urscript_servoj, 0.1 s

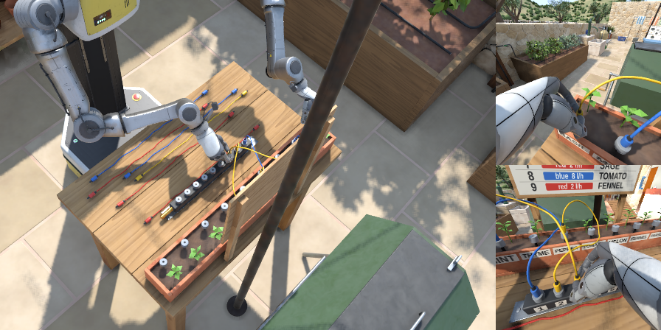R joints 35 15 -56 89 -6 -68 112, 685 34 66, 29 49 -82, 87 -50 0, 0, tips 18 40 122, 19 63 124, 7 48 67, -11 47 60. L joints 64 55 -93 79 23 -36 143, 830 318 128, 41 -42 -81, -71 -71 2, 0, tips 18 -40 122, 19 -63 124, 7 -49 67, -11 -47 60. Torso joints 789. Base. Camera 1229 -707 1708, -25 41 -88, 72 68 11
servoj([0.6102, 0.2582, -0.9720, 1.5591, -0.0993, -1.1932, 1.9561]) # right
rq_move(255) # right
set_thumb([0.018, 0.040, 0.122]) # right
set_index([0.019, 0.063, 0.124]) # right
set_middle([0.007, 0.048, 0.067]) # right
set_ring([-0.011, 0.047, 0.060]) # right
servoj([1.1253, 0.9673, -1.6147, 1.3847, 0.4070, -0.6370, 2.4923]) # left
rq_move(255) # left
set_thumb([0.018, -0.040, 0.122]) # left
set_index([0.019, -0.063, 0.124]) # left
set_middle([0.007, -0.049, 0.067]) # left
set_ring([-0.011, -0.047, 0.060]) # left
set_torso([0.789])
set_base([0.000, 0.000, 0.0000])

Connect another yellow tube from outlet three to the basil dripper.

servoj([0.6108, 0.2567, -0.9730, 1.5511, -0.0980, -1.1891, 1.9564]) # right
set_thumb([0.022, 0.068, 0.108]) # right
set_index([0.025, 0.038, 0.109]) # right
set_middle([0.007, 0.049, 0.067]) # right
servoj([1.1245, 0.9635, -1.6164, 1.3787, 0.4100, -0.6345, 2.4904]) # left
set_thumb([0.020, -0.066, 0.109]) # left
set_index([0.024, -0.038, 0.109]) # left
set_base([0.000, 0.000, -0.0003])
